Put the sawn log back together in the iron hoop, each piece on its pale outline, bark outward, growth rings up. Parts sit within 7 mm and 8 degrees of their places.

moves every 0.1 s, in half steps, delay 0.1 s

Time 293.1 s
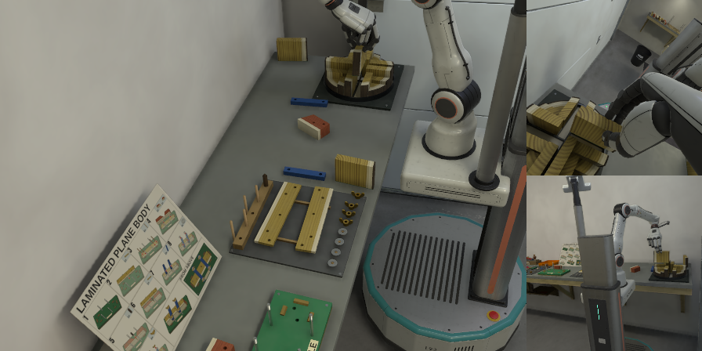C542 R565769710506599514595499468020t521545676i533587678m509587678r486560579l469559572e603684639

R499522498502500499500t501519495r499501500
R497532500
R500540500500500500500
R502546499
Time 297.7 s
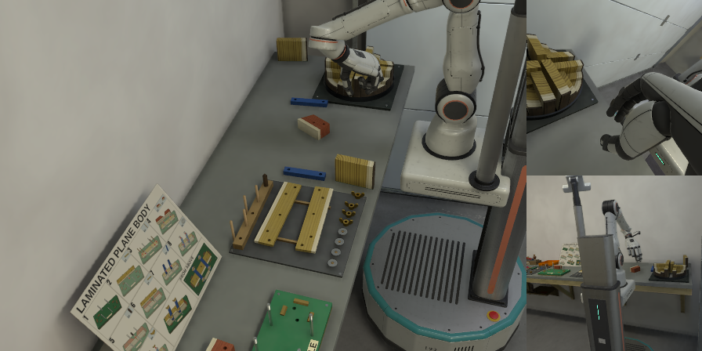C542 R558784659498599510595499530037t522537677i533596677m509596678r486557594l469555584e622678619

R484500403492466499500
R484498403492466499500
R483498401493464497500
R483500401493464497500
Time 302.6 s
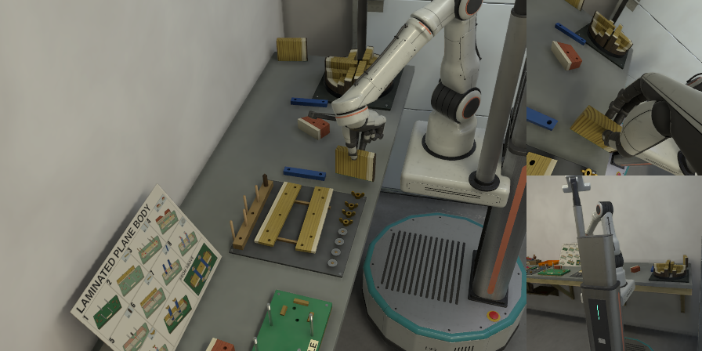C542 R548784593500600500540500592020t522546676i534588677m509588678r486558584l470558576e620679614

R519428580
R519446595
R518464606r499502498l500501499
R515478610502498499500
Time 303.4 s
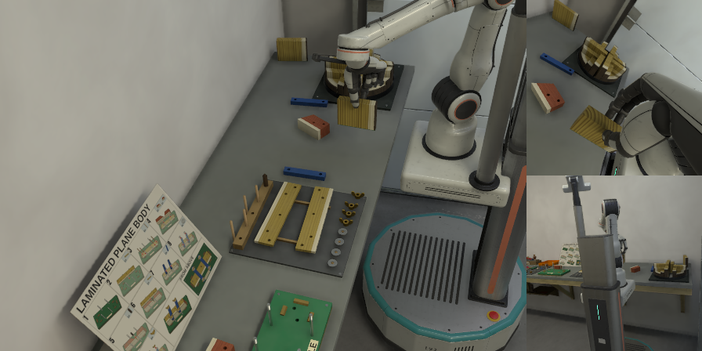C542 R553768634501600498538502593020t522546676i534588677m509588678r486560580l469560572e645680621

R511492613506498501500
R511494613
R515494613
R518494613
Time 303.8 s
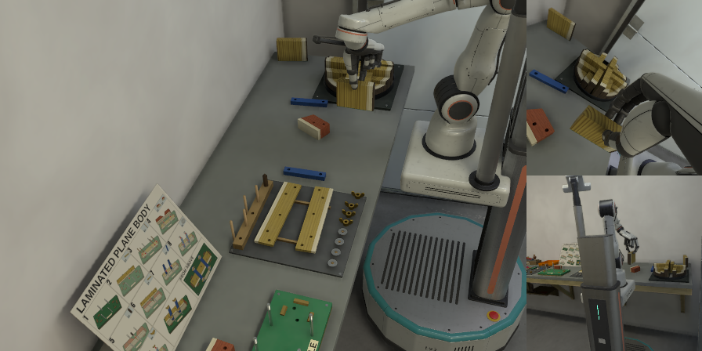C542 R555767658501600498536502593020t522546676i534588677m509588678r486560580l469560572e648681615

R519492612506498501500
R521492611
R525492610
R533492610504498499500
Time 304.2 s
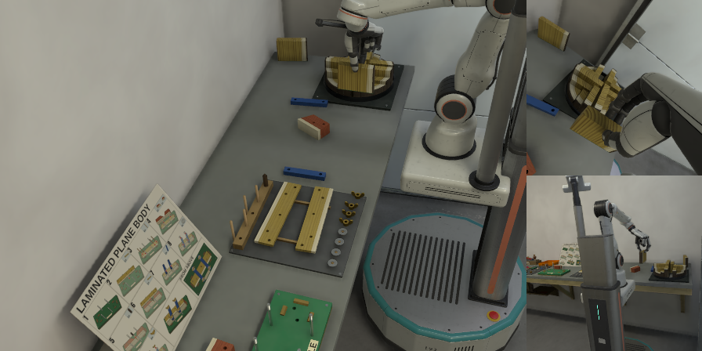C542 R559766682501600498535502593020t522546676i534588677m509588678r486560580l469560572e644680610

R539492608
R545494606
R551494601
R558496597504498499500
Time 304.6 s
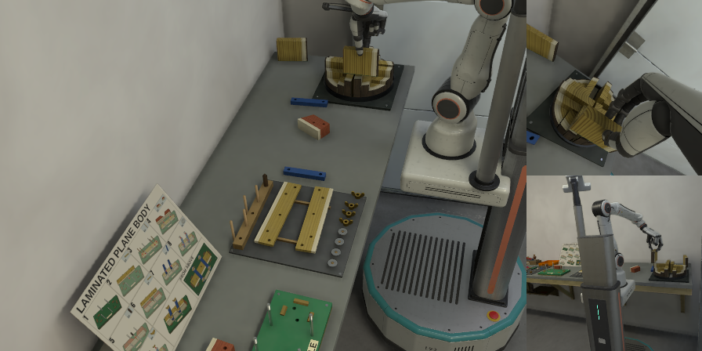C542 R568765705501600498534502594020t522546676i534588677m509588678r486560580l469560572e637679608

R563498590
R564502582
R556506563
R538512539504498499500
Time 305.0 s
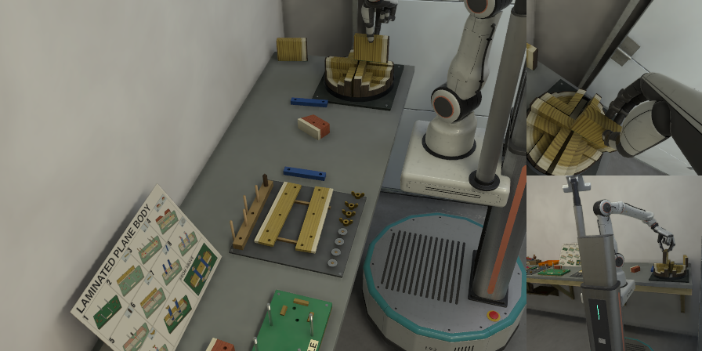C542 R580765723501600497533502594020t522546676i534588677m509588678r486560580l469560572e632679610

R522510521
R510504507504500499500
hold
hold
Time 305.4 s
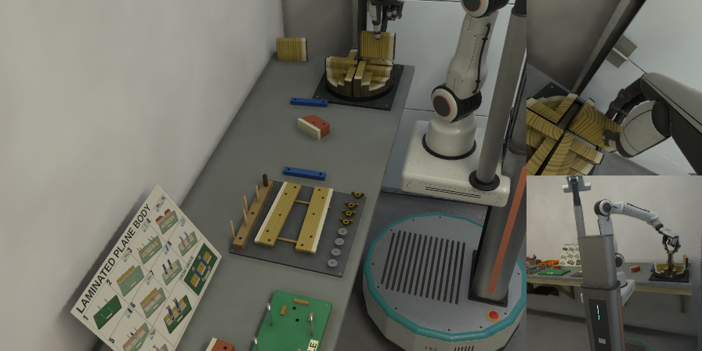C542 R584767727501600499532501595020t522546676i534588677m509588678r486560580l469560572e632679610

hold
R499504498504500499500
R498510497506498501500
R498516497504498499500
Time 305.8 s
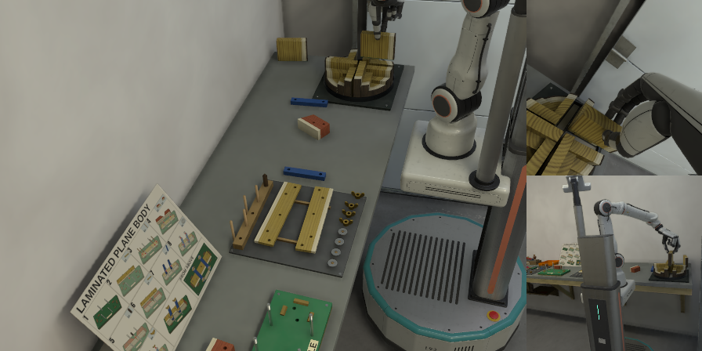C542 R584768727501600501532498595020t522546676i534588677m509588678r486560580l469560572e632679609

R500520500
R500528500
R499538498
R499546498
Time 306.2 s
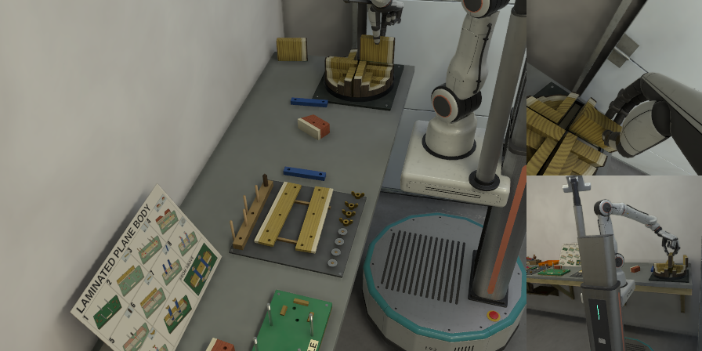C542 R584772727501600503531497595020t522546676i534588677m509588678r486560580l469560572e632679610

R501548502
R502552503
R502552503501500502500
R504544502
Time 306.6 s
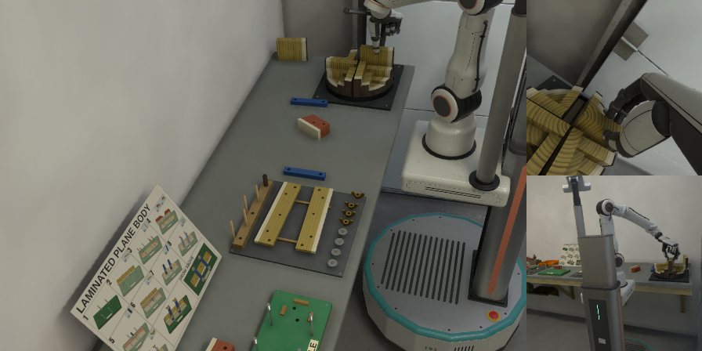C542 R584785728501600502532497595020t522546676i534588677m509588678r486560580l469560572e629678615

R506530501
R510518497
R512510496
R508508497
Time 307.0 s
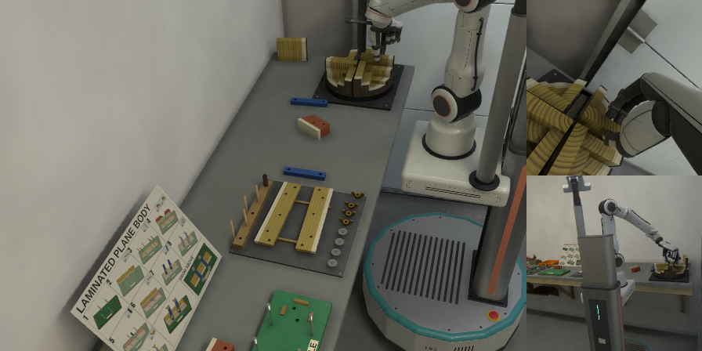C542 R585792728501600503531497595020t522546676i534588677m509588678r486560580l469560572e628678616

R502508499
R497508500
R494508499
hold
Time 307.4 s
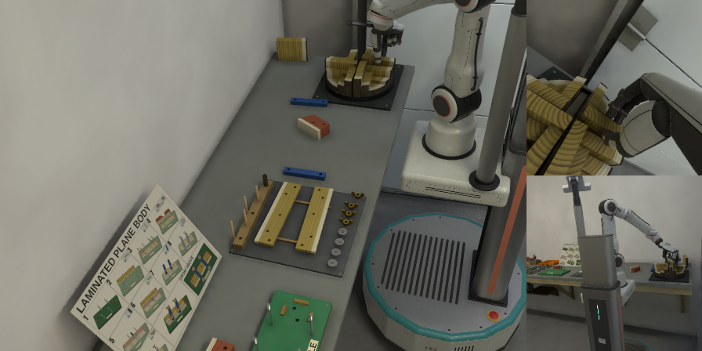C542 R585794727501600503531497595020t522546676i534588677m509588678r486560580l469560572e627678617

hold
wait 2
R499498498
hold
R500498497
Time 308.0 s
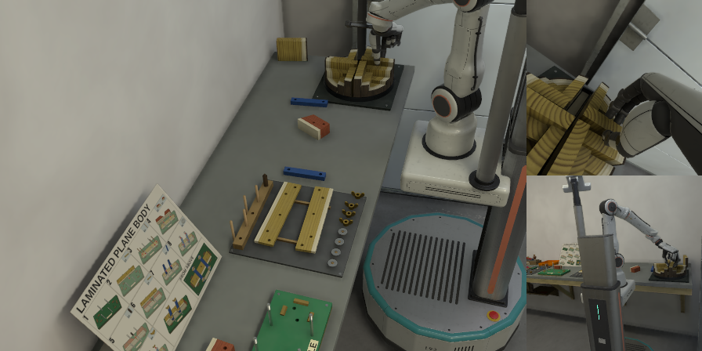C542 R585794727501600503531497595020t522546676i534588677m509588678r486560580l469560572e627678618

hold
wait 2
Rt500508498i499496499m500495498
Rt499500500i500499500m500499500
Rt500499500i500501500m500501500
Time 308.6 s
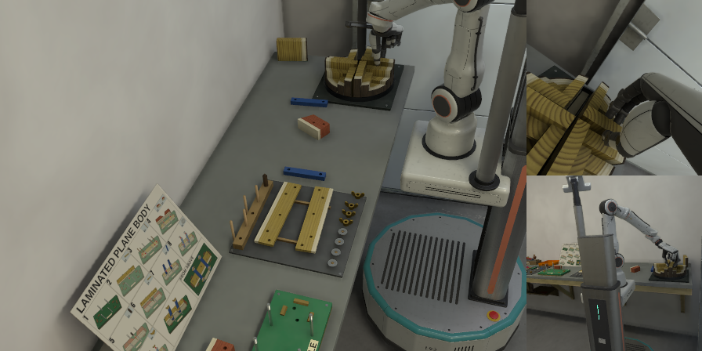C542 R585794727501600503531497595022t522545676i533589678m509588678r486560580l469560572e627678617

Rt500499500i500502500m500502500
Rt500499500i500503500m500502500
Rt500498500i500503500m500503500
Rt500496500m500503500
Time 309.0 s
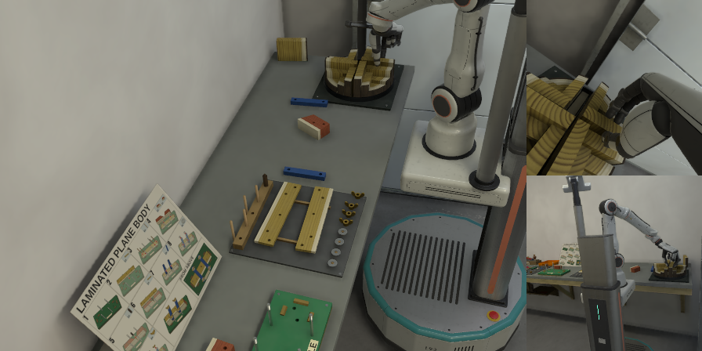C542 R585794727501600503531497595027t521543676i534592678m509591678r486560580l469560572e627678617

Rt500497500
Ri500501500m500503500r500498503l500499502
Rt500499500i500502500r500498509l501497507
Rt500498500l501498505
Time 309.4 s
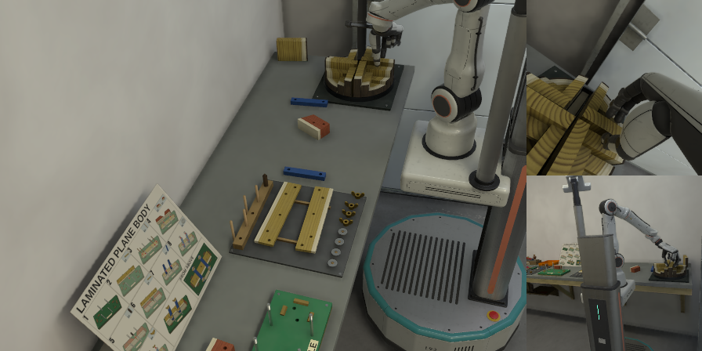C542 R585794727501600503531497595033t521540676i534593678m509595678r486558584l469558575e627678617

R500498500r500499504l501498506
Rr500500503l501498505
Rr500500503
R499488498r500500503
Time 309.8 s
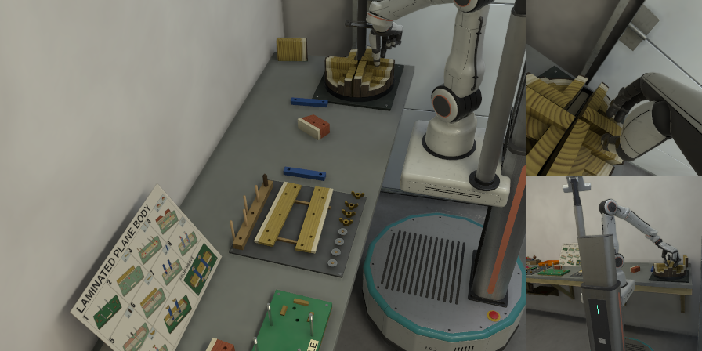C542 R585794727501600503531497595035t521538676i534595678m509595678r486557590l470555583e627678617

R499474498r500500503l500500502
R484460512500498500500r500500503
R461456531
R435466550497496500500
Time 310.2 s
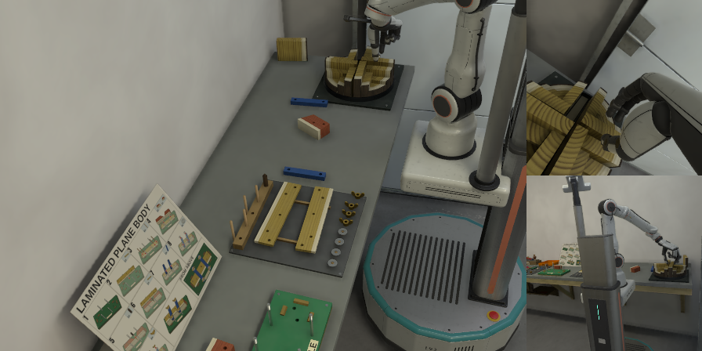C542 R581787730501600503531497595035t521538676i534595678m509595678r486557594l469555585e627678618

R419480562497494500500l501500500
R412492566
R412496566500496500500
R411498567501494502500
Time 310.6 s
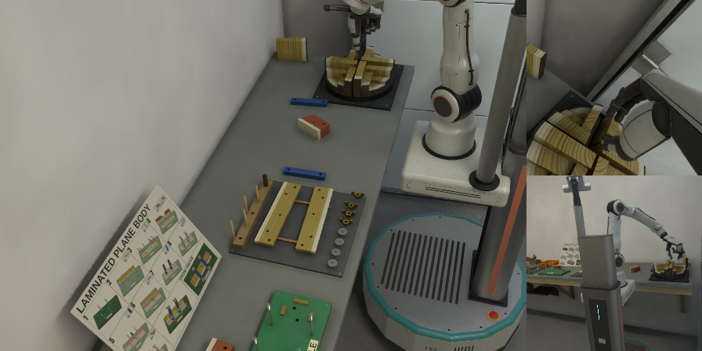C542 R563784744502600501528499596035t521538676i534595678m509595678r486557594l470555585e615680633

R411500567501494502500
R411498567501494502500
R412498566501494502500
R412496566502494503500
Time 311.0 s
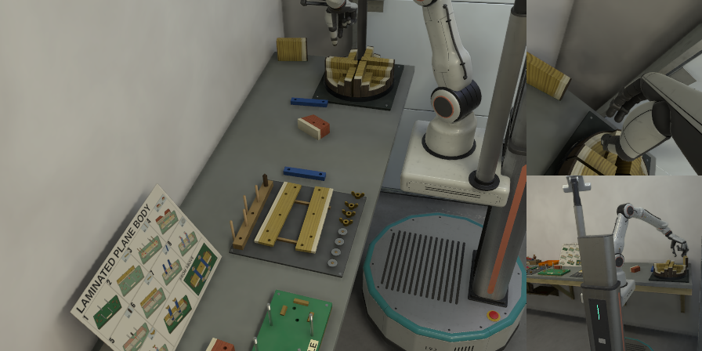C542 R545784756502600500524500597035t521538676i534595678m509595678r486557594l470555585e605685645

R412498566502496503500
R412498566502496503500
R413500568501494502500
R418502564501494502500
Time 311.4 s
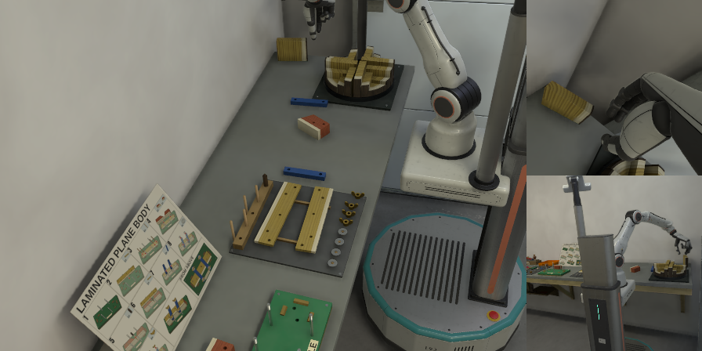C542 R523784772502600499520500598035t521538676i534595678m509595678r486557594l470555585e588701662

R422506559502496503500
R436510549502496503500
R459512532
R480510517
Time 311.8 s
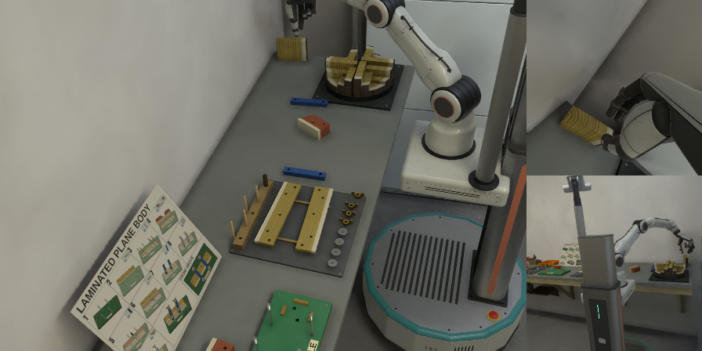C542 R509787782502600498517501598035t521538676i534595678m509595678r486557594l470555585e577717673

hold
hold
R502496499
hold
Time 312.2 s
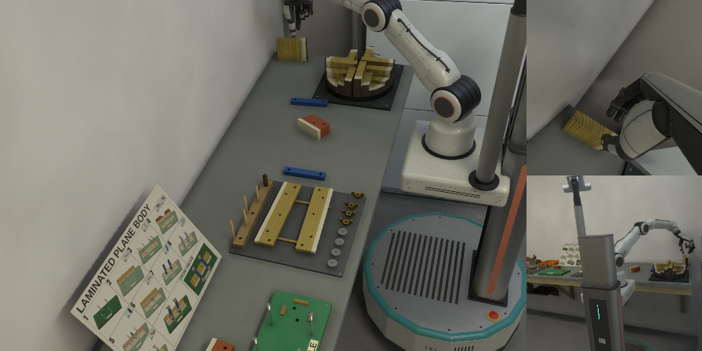C542 R508788783501600499517500599035t521538676i534595678m509595678r486557594l470555585e577719673

hold
R502508499
R502520499
R502532499
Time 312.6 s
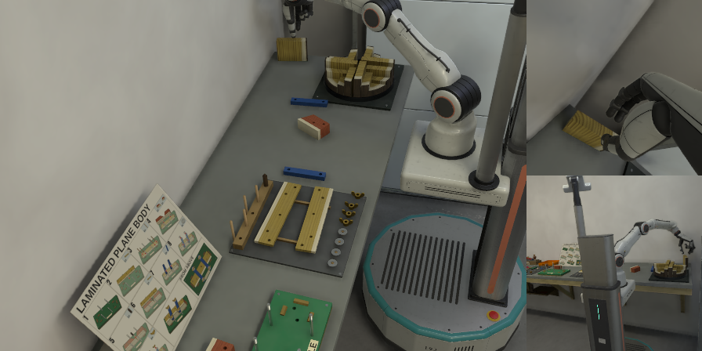C542 R508790783501600500517500599035t521538676i534595678m509595678r486557594l470555585e576719673

R502536499
R503532498
R502524496
R500510497
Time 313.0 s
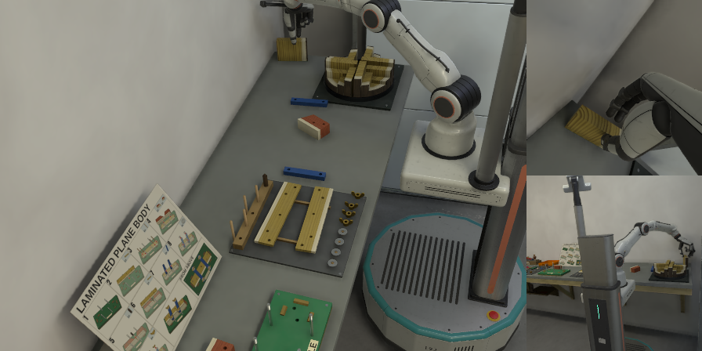C542 R508797783501600500517500599035t521538676i534595678m509595678r486557594l470555585e576720674

hold
hold
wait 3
R503496498
hold
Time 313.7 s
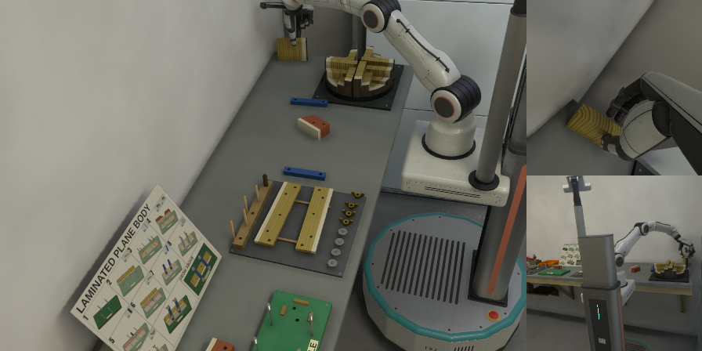C542 R508798783501600500517500599035t521538676i534595678m509595678r486557594l470555585e576720674

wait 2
Rt500504501i500495501m500494500
Rt500510501i500490501m500488500
Rt500511500i500489500
Rt500503499i500498499m499499499r500500499
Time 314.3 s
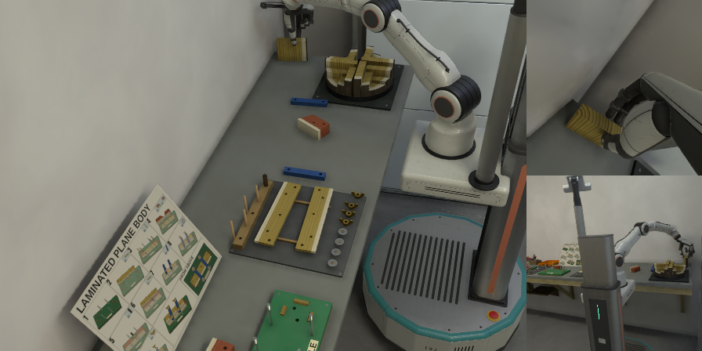C542 R508798783501600500517500599023t521543677i534588679m509587679r486557594l470555585e576719674

Rt501510496i499498498m499498497r500500497l500500497
Rt502517494i498495497m499494496r500500496l501500496
R500486497t502518494i498492497m500492496r500500496l501501496
R502468496t502518495i499490497m500490497r500500496l501501496
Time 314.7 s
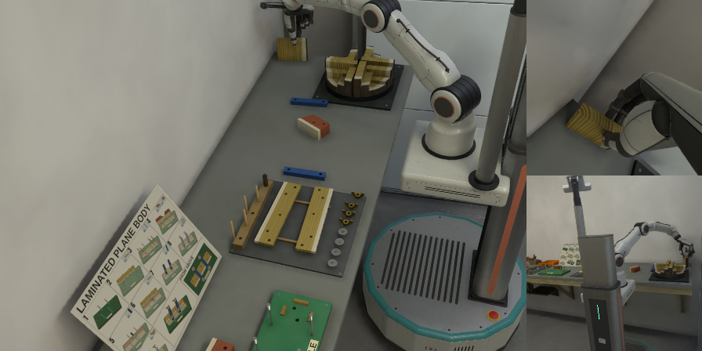C542 R508798783501600499517500598021t521546676i533588678m509588677r486557590l470556581e576719674

R510442493500494500500t501517495r500500496l501501496
R521418488500486500500r500501496
R536412479501478502500m499491496r500501496l500501497
R551424468501468502500
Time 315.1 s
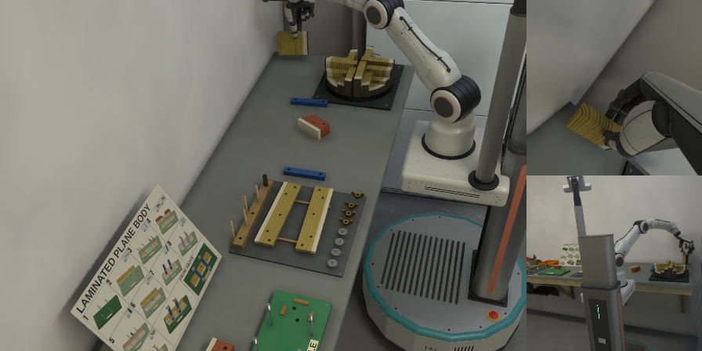C542 R511785782501600500510500599020t522545676i534587678m509587678r486557585l470557577e582710669

R560444464500462500500r500501496l500501497
R561458465498462501500
R561468465498462501500r499501497l500501498
R561474465498462501500
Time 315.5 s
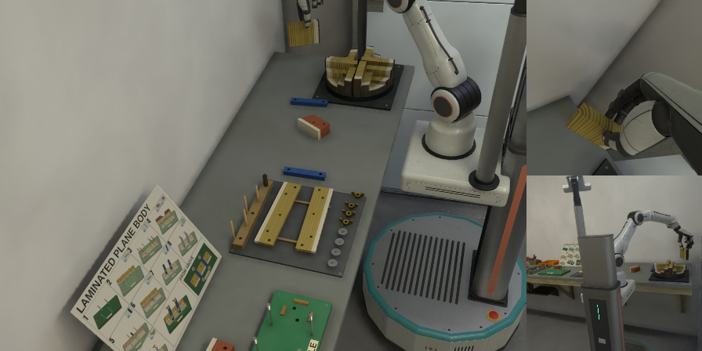C542 R523774775501600500482500598020t521545676i534587678m509587677r486558581l470558574e597694659

R560476464500462500500r499502499l500501499
R561480465498462501500
R560484467498464501500
R560484467498464501500r500502499
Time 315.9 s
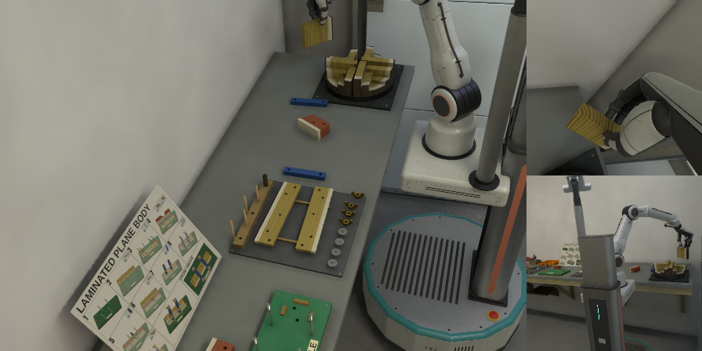C542 R536770768501600501455500589020t521545676i534587678m509587677r486560580l469559573e608687651

R557484466498464501500
R560484467497462500500
R560488467497462500500
R559488465497464500500
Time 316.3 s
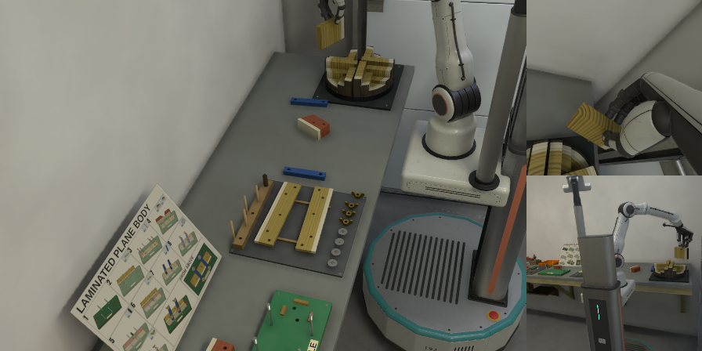C542 R549768761501600501432499573020t521545676i534587678m509587677r486561579l469559572e616683645

R559488465496462501500
R559488465496462501500
R558492468497462500500
R555494467497464500500
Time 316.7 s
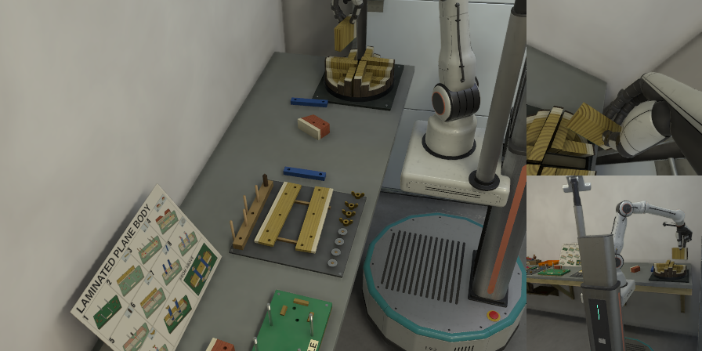C542 R562766754500600502414499551020t522545676i534587678m509587677r486561579l469559572e620682642

R544500473496472501500
R530506480494480499500
R516508488496488498500
R506504495
